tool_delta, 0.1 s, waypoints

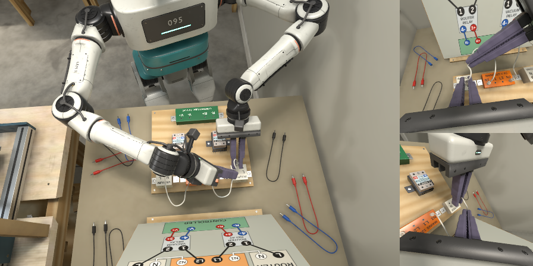R 84 774 201, 71 70 5, 60 -56 -57, 2. L 106 815 245, 4 82 -57, -100 0 -7, 11. Base. Camera 930, -2 91 40, 100 2 0

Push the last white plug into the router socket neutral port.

R493496509500500494498 L495501507500500501489 B500500500
